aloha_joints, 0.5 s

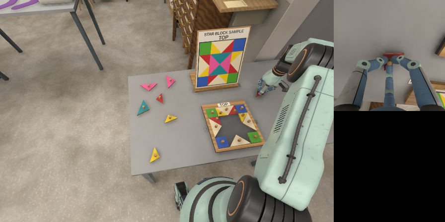R joints 39 61 59 5 55 -112, 488 -420 29, -1 -1 -100, 34 94 -1, 9, tips 0 -13 147, 11 6 147, -10 6 147. Torso joints 287. Base. Head -8 60. Camera 38 200 722, 49 -7 -87, -14 -99 0
[0.682, 1.057, 1.038, 0.084, 0.953, -1.954, 0.06, 0.000, -0.013, 0.147, 0.011, 0.006, 0.147, -0.010, 0.006, 0.147, 0.287, 0.000, 0.000, 0.000, -0.141, 1.048]

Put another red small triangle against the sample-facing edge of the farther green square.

[0.691, 0.877, 1.247, 0.092, 0.925, -1.770, 0.00, 0.000, -0.003, 0.141, -0.003, -0.002, 0.138, 0.004, -0.002, 0.138, 0.287, 0.000, 0.000, 0.000, -0.141, 1.048]
